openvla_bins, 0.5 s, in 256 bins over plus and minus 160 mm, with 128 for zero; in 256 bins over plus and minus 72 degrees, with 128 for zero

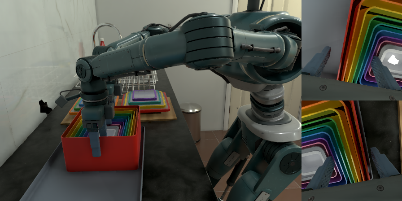R -140 53 860, 3 94 33, 2 -33 94, 71. L -139 118 680, 3 94 33, 2 -34 94, 78. Base. Camera 415, -3 -94 -33

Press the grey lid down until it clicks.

130 139 122 128 125 128 183 129 131 141 127 126 127 182 128 128 128
